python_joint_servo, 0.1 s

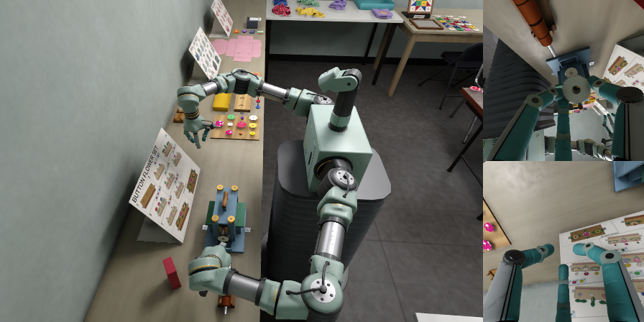R joints 101 19 -89 73 -128 129 146, 564 -118 234, -5 -8 -100, 74 67 -9, 35, tips 0 -26 146, 23 13 146, -22 13 147. L joints 104 79 -108 95 -77 96 -7, 406 373 177, -6 -64 -76, 97 13 -19, 22, tips 0 49 147, 5 -2 147, -2 -1 146. Torso joints 338. Base. Camera 307 824 1056, 5 -71 -70, -100 -7 0
right.servo_j([1.765, 0.336, -1.553, 1.281, -2.236, 2.251, 2.547])
right.gripper.move(0.035)
right.move_thumb(0.000, -0.026, 0.146)
right.move_index(0.023, 0.013, 0.146)
right.move_middle(-0.022, 0.013, 0.147)
left.servo_j([1.822, 1.371, -1.880, 1.658, -1.338, 1.674, -0.115])
left.gripper.move(0.022)
left.move_thumb(0.000, 0.049, 0.147)
left.move_index(0.005, -0.002, 0.147)
left.move_middle(-0.002, -0.001, 0.146)
torso.move(0.338)
base.move(0.000, 0.000, 0.000)

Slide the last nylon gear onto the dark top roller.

left.servo_j([1.567, 1.348, -1.879, 1.620, -0.934, 1.495, -0.337])
left.gripper.move(0.029)
left.move_thumb(0.000, 0.033, 0.145)
left.move_index(-0.015, 0.009, 0.132)
left.move_middle(0.016, 0.009, 0.132)
